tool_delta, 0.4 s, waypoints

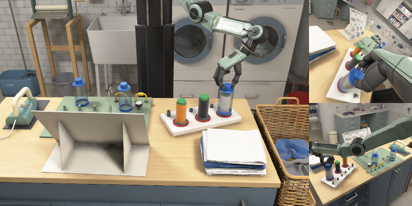R 329 674 1298, -1 100 0, -99 -1 -12, 31, tips 18 30 148, 31 80 150, 8 80 150, -13 52 67. Camera 1725, -1 51 86, 100 2 0

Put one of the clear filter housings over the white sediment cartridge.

R500500501501500491505t500497500i500502500m500503500r500500500
